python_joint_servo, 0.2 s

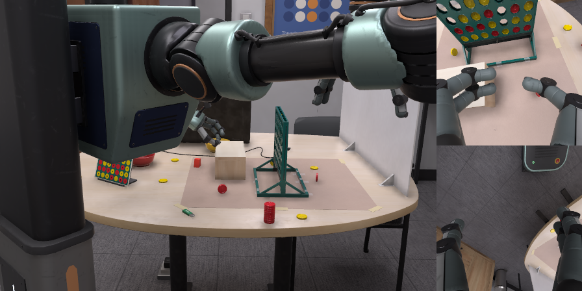R joints 32 96 133 -64 109 136, 301 -374 429, 0 1 -100, 0 100 1, 126, tips 0 -75 146, 12 74 147, -12 74 147. L joints 23 27 81 65 -72 26, 640 275 166, 53 -57 -63, -81 -56 -17, 33, tips 0 26 130, 12 -24 131, -12 -24 131. Torso joints 698. Base. Camera -409 -725 570, 69 67 -28, 70 -72 0
right.servo_j([0.555, 1.671, 2.320, -1.110, 1.905, 2.370])
right.gripper.move(0.126)
right.move_thumb(0.000, -0.075, 0.146)
right.move_index(0.012, 0.074, 0.147)
right.move_middle(-0.012, 0.074, 0.147)
left.servo_j([0.397, 0.466, 1.422, 1.137, -1.263, 0.447])
left.gripper.move(0.033)
left.move_thumb(0.000, 0.026, 0.130)
left.move_index(0.012, -0.024, 0.131)
left.move_middle(-0.012, -0.024, 0.131)
torso.move(0.698)
base.move(0.000, 0.000, 0.000)

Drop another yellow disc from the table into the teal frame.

right.servo_j([0.502, 1.793, 2.326, -1.071, 1.794, 2.325])
left.servo_j([0.402, 0.471, 1.403, 1.149, -1.260, 0.434])
left.gripper.move(0.032)
left.move_index(0.012, -0.024, 0.130)
base.move(-0.001, -0.004, 0.005)
